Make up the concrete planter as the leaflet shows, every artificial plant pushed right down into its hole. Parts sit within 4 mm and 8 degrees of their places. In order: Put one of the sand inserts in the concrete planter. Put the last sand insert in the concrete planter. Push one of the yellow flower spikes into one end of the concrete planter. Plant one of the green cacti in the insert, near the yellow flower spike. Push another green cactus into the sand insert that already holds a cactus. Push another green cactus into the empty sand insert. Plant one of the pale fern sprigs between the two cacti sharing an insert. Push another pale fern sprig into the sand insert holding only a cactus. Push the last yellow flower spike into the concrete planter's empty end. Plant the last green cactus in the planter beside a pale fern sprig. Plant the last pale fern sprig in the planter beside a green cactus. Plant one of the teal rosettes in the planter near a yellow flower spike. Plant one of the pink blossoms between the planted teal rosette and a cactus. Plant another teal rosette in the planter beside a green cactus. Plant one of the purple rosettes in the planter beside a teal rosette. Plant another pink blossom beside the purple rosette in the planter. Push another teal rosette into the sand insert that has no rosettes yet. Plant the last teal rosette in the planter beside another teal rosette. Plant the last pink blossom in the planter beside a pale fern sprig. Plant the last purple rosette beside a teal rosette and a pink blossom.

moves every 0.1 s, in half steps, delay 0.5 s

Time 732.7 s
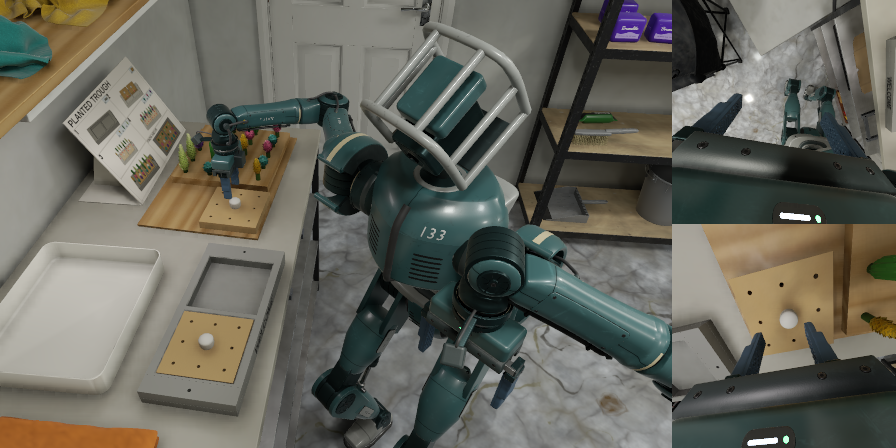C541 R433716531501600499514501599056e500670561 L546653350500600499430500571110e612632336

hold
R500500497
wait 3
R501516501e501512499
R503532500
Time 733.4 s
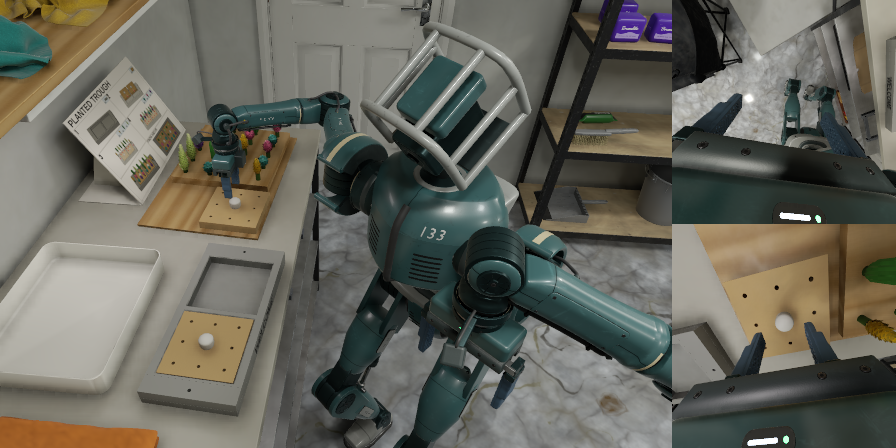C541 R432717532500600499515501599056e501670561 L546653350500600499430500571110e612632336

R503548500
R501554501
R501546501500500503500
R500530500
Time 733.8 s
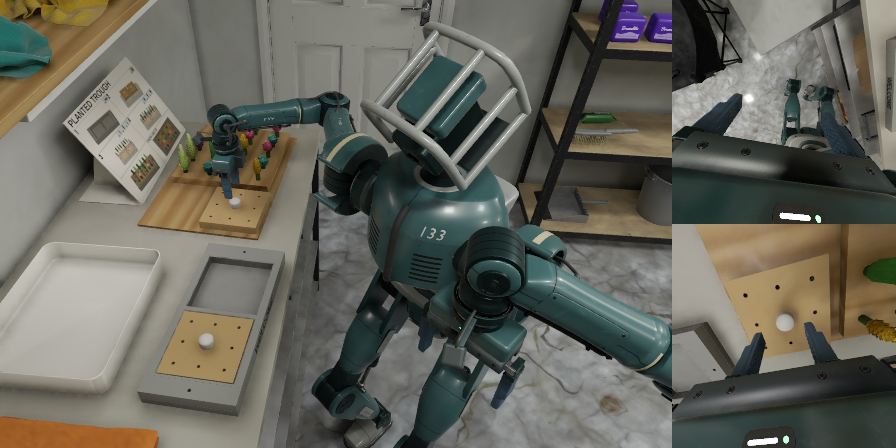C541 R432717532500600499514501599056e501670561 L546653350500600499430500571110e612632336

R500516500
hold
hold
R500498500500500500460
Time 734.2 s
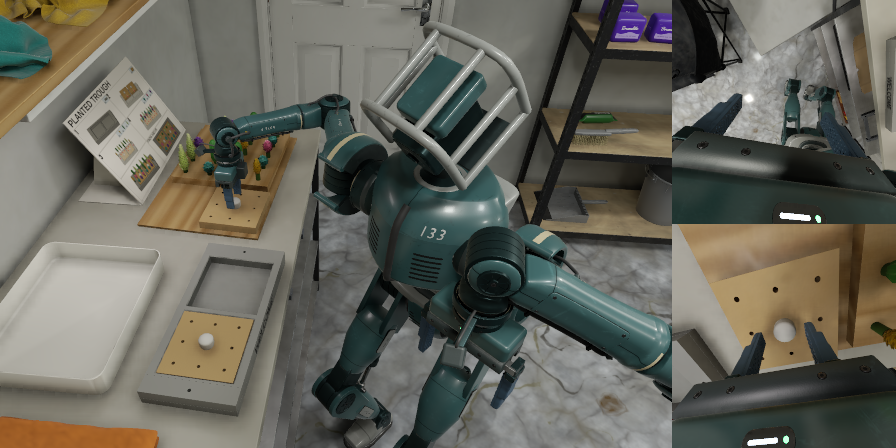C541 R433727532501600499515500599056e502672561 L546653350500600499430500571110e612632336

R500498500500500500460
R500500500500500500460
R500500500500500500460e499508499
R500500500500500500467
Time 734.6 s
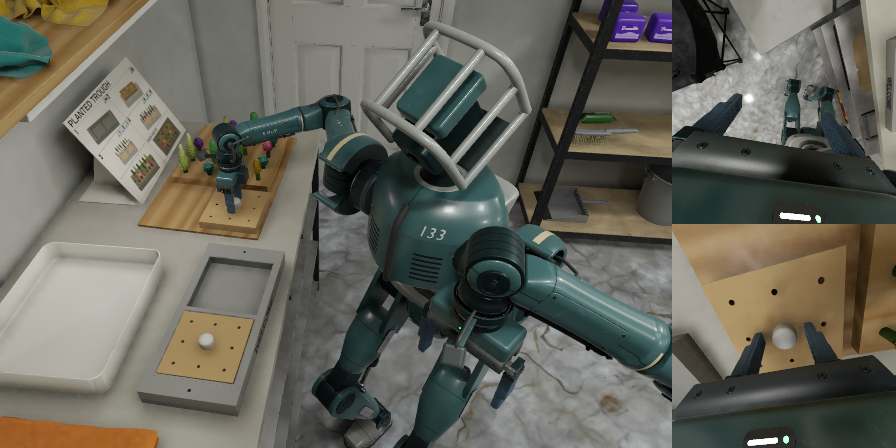C541 R433730532499600499514501599056e502672561 L546653350500600499430500571110e612632336

hold
R500498500
R500486497
R501468493
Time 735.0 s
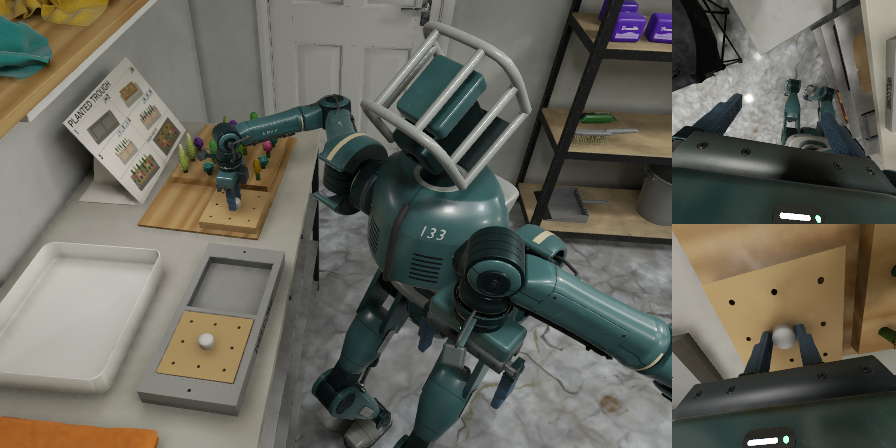C541 R433730532499600499514501599031e503672561 L546653350500600499430500571110e612632336

R504454467
R507446439e476496499
R511454412e458498494
R511468398e443496492
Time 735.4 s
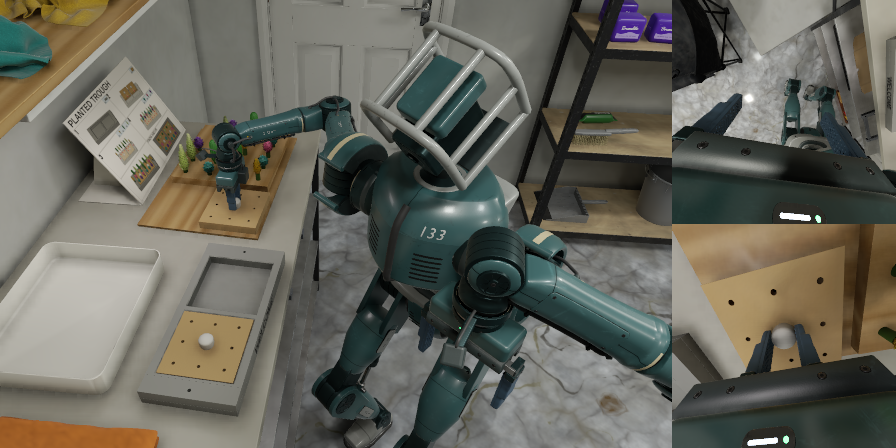C541 R433730532499600499514501599031e503673561 L546653350500600499430500571110e612632336

R514480392e434492487
R514484392e425492482
R514486392e421492477
R515488391e412488469
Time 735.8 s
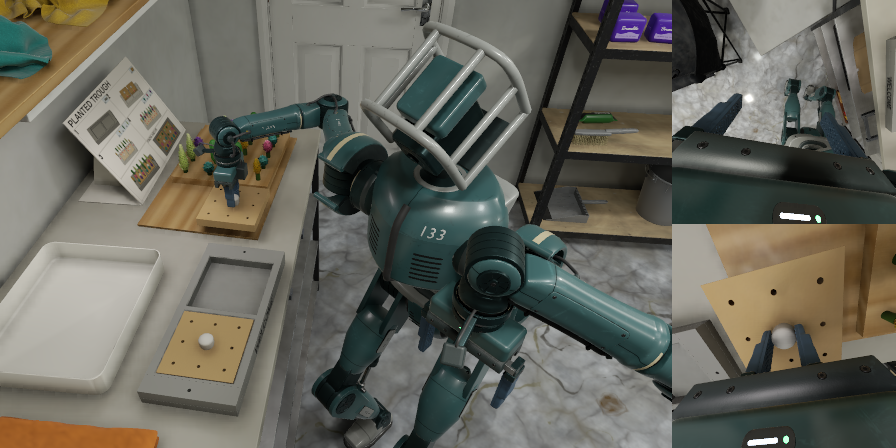C541 R434720523499600500515501599031e500672561 L546653350500600499430500571110e612632336

R514488392e405486456
R514490392
R514490390499498499500
R514492392
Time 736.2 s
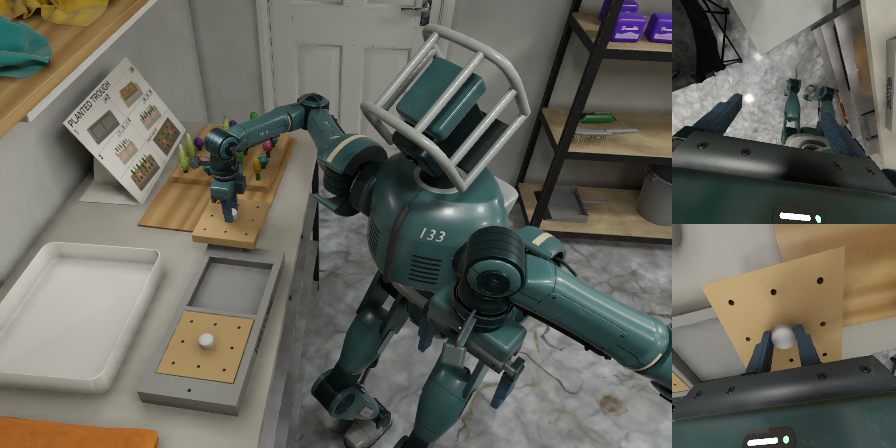C541 R436716501499600500515500599031e487671559 L546653350500600499430500571110e612633336

R513496402
R511498418
R508502443
R503506466
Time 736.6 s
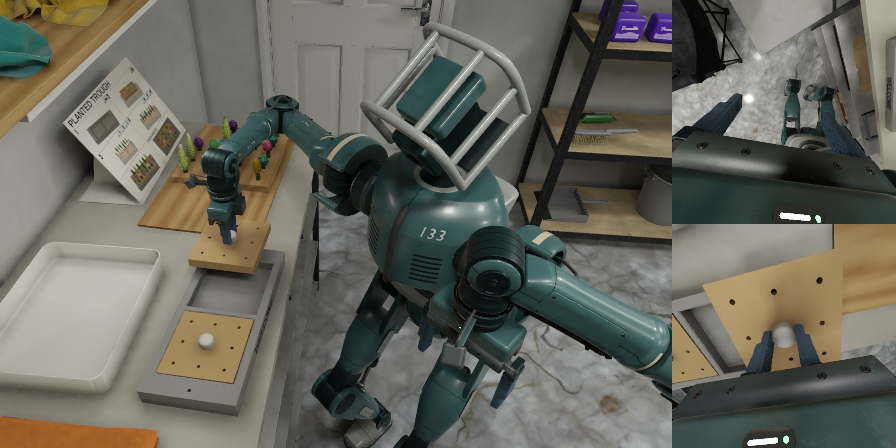C541 R439714478499600500514500599030e468668550 L546653350500600499430500571110e612632336

R500504486
hold
hold
hold
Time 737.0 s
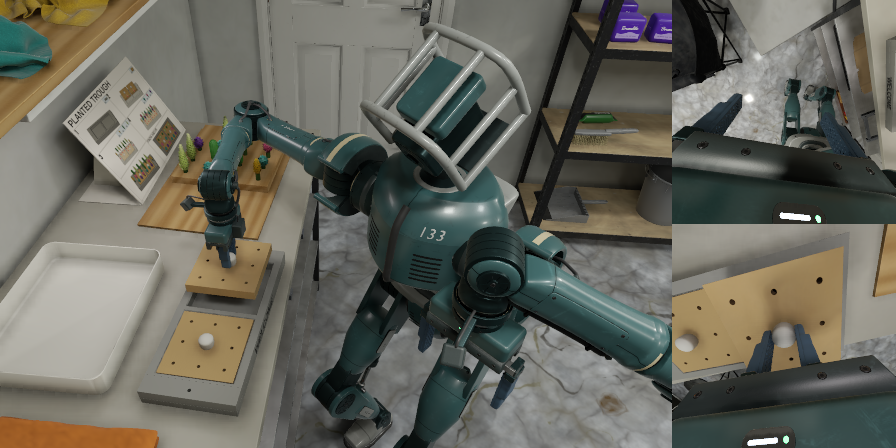C541 R442713459500600500514500599030e450664535 L546653350500600499430500571110e612632336

hold
R500512500
R499524501501500501500
R500532503
R501534501
R500534500499500501500
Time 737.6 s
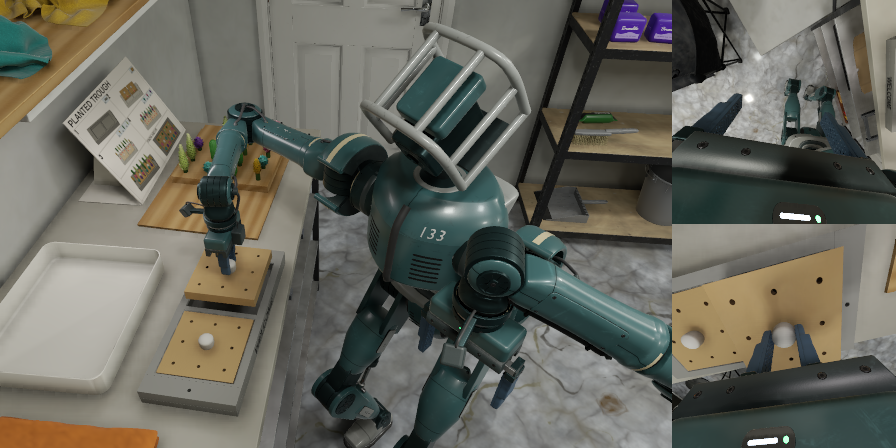C541 R442714457500600500514500599030e447664532 L546653350500600499430500571110e612632336

R500530500
R500524500
R500520500
R500510500
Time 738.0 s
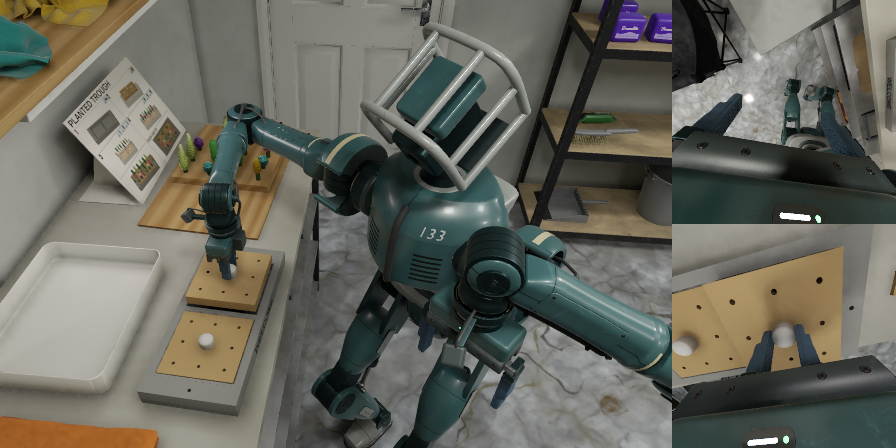C541 R442719457499600500514500599030e447664532 L546653350500600499430500571110e612632336

hold
hold
R500504500500500500510
hold
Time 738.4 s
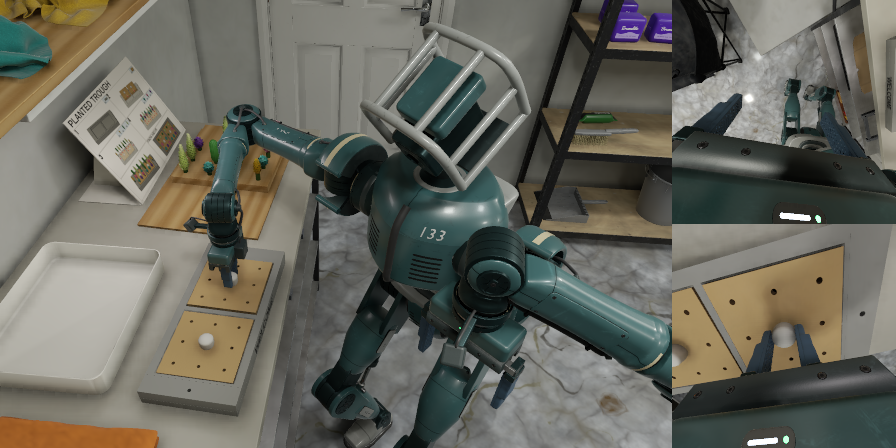C541 R442726457499600500514500599030e447665532 L546653350500600499430500571110e612632336

hold
hold
R500496500
R500482500500502500500
R500462503500504500500
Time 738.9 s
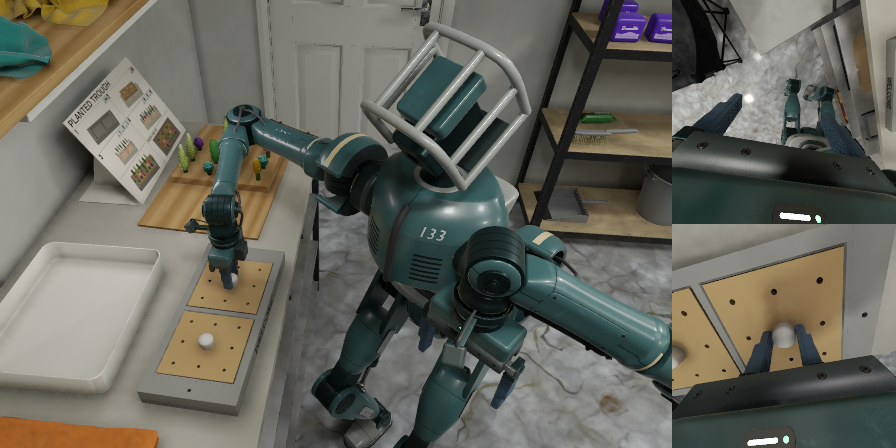C541 R442727457499600500514500599037e447665532 L546653350500600499430500571110e612632336

R499440521501514501500
R496430541503524503500
R493444566503532503500
R492466585504536501500
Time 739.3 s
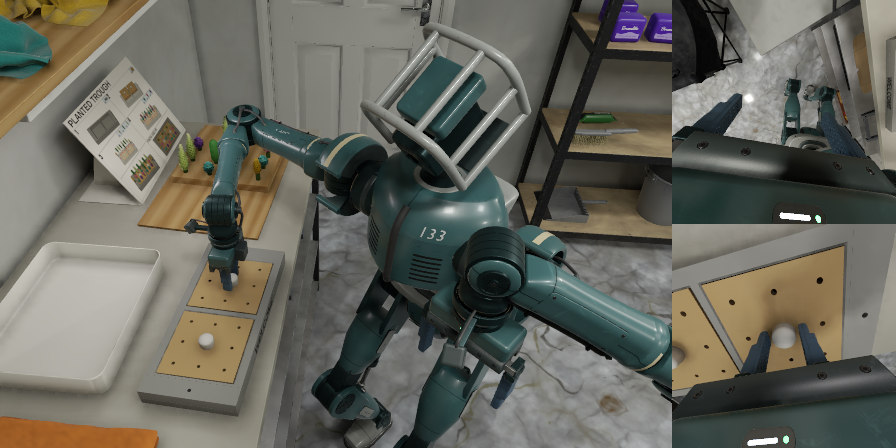C541 R442726457499600500514500599040e447665532 L546653350500600499430500571110e612632336

R493484592504538501500e574516562
R496492589504538501500e574520556
R499496581504538501500e568522545
R499496578504538501500
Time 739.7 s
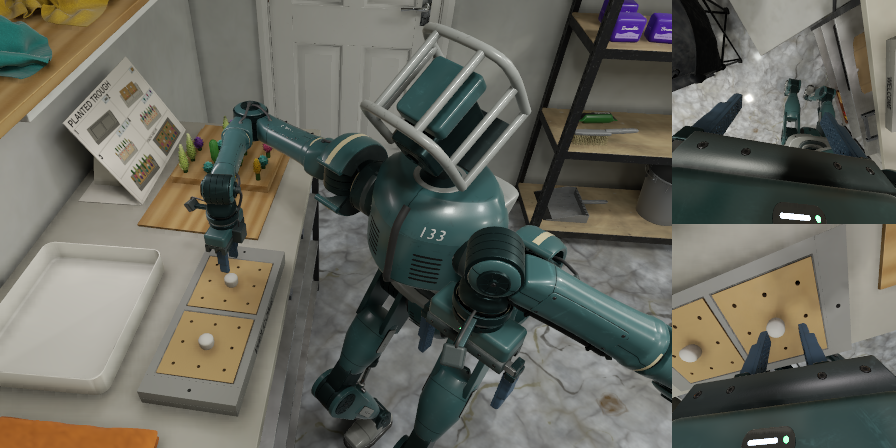C541 R441714462497600501526500597040e450665535 L546653350500600499430500571110e612632336

R500498574504538501500
R503498574504538501500e567492532
R502496572504538501500e567474530
R502494572504538501500e568462525 Le499498501
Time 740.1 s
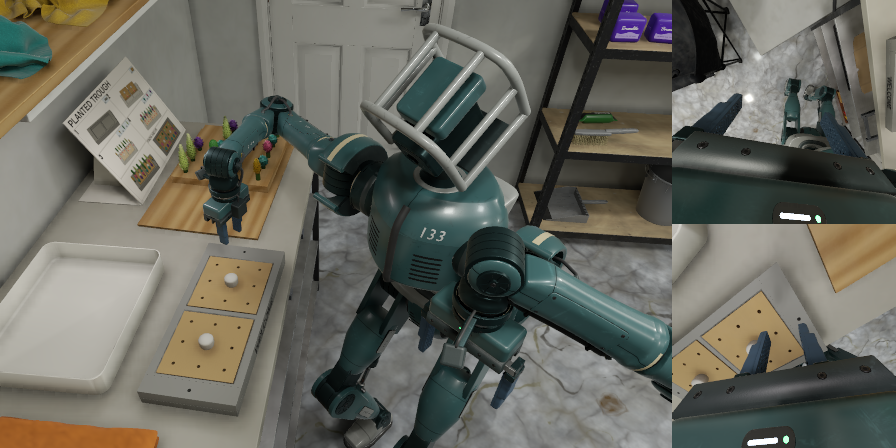C541 R440711481497600504551498586040e464667548 L546653350500600499430500571110e612633336

R503494571504538504500e568462520
R504496569504538504500e566464515
R504496569504538501500e559466511
R504496569504538501500e552478507
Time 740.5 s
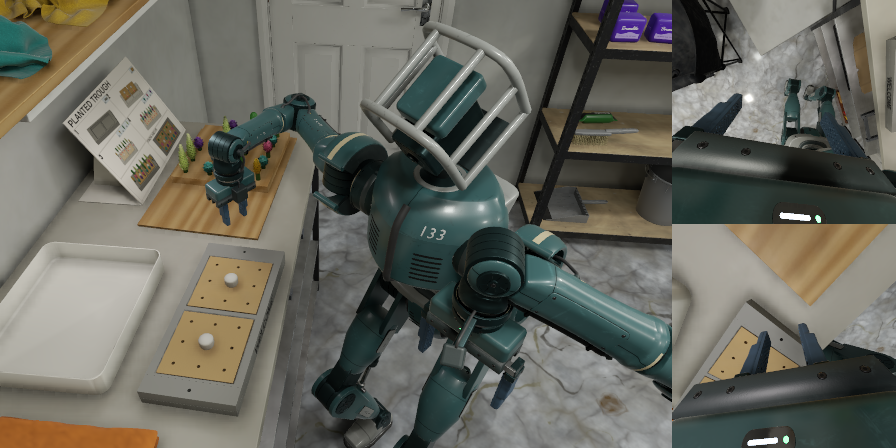C541 R441710497498600507573497569040e478669556 L546653350500600499430500571110e612632336

R504496569504536501500
R504496572504536501500
R506496574504538501500
R506496576503538503500
